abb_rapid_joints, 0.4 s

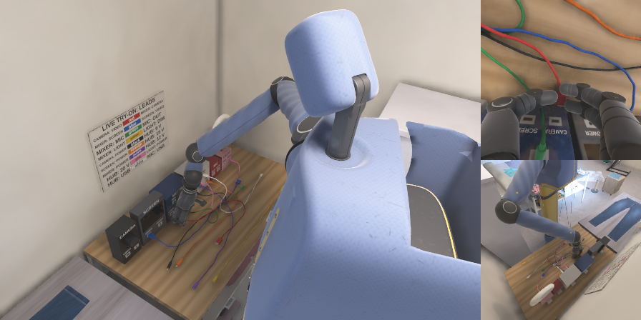R joints 53 70 -90 105 -45 -22 30, 603 -477 32, 20 9 -98, 8 99 11, 7, tips 0 -17 160, 15 7 162, -15 17 161. Torso joints 914. Base. Camera 96 514 1234, 19 -76 -61, -96 -28 4
MoveAbsJ [52.8,70.1,-90.1,105.5,-44.5,-21.5,29.6], vmax, fine, tool0;
g_MoveTo 6.5;
Set_thumb [0.0,-16.9,160.0];
Set_index [15.2,6.9,161.6];
Set_middle [-15.2,17.4,161.3];
Set_torso [914.0];
Set_base [0.0,0.0,0.0];

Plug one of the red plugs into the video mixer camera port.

MoveAbsJ [55.7,66.4,-91.3,102.1,-54.0,-20.3,20.5], vmax, fine, tool0;
g_MoveTo 0.0;
Set_thumb [0.0,5.0,145.0];
Set_index [15.2,-11.2,149.7];
Set_middle [-15.2,-2.7,150.3];
Set_base [0.2,-0.1,0.0];
